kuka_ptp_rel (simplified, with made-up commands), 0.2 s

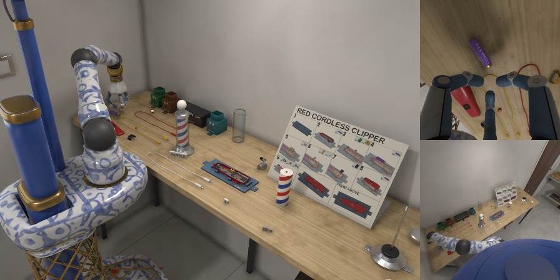R joints -76 54 -35 68 30 66 82, 375 494 53, 0 0 -100, 74 -67 0, 24, tips 0 -20 133, 17 10 132, -17 10 132. Torso joints 533. Base. Camera -347 -1073 872, 55 65 -52, 77 -64 1

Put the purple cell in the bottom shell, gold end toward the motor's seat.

GRIP(24.0)
SET_base({forward -3.3, left 26.3, turn_left 0.02})
